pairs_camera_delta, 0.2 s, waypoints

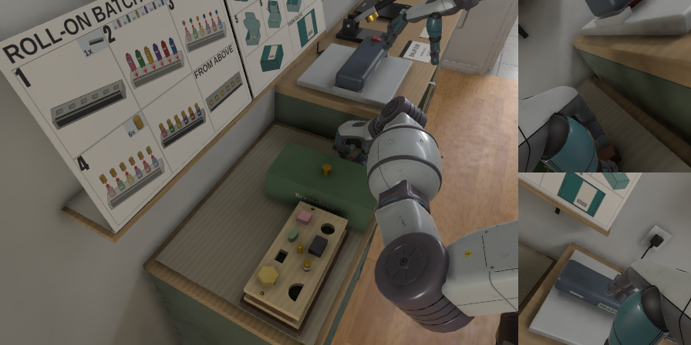R 437 -349 1047, -1 69 72, -78 -46 43, 119, tips 21 -14 152, 30 130 154, 6 130 155. L 271 -45 1093, -1 69 72, 72 51 -48, 11, tips 21 -36 154, 23 -81 155, 9 -54 93. Camera 783, -2 -71 -70

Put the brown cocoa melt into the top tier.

R: position x=+0 y=+0 z=+0 thumb thumb_x=+0 thumb_y=+0 thumb_z=+0 index index_x=+0 index_y=+0 index_z=+0 middle middle_x=+0 middle_y=+0 middle_z=+0 | L: position x=+0 y=+2 z=+2 rotation rx=+0.1 ry=+0.0 rz=+0.0 grip=-6 thumb thumb_x=+0 thumb_y=-5 thumb_z=+0 index index_x=+0 index_y=+5 index_z=+0 middle middle_x=+0 middle_y=+0 middle_z=+0
